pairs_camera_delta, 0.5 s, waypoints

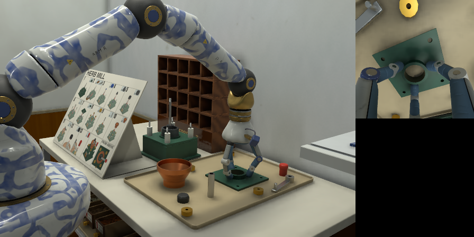R 167 148 995, -1 97 23, -97 -7 23, 50, tips 0 -33 147, 29 17 147, -29 16 147. Base. Camera 1219, 1 -97 -23

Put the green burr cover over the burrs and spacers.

position x=-2 y=-23 z=-4 grip=-20 thumb thumb_x=+0 thumb_y=+19 thumb_z=-7 index index_x=-22 index_y=-13 index_z=-10 middle middle_x=+22 middle_y=-12 middle_z=-9 | base forward=+0 left=+0 turn_left=+0.0
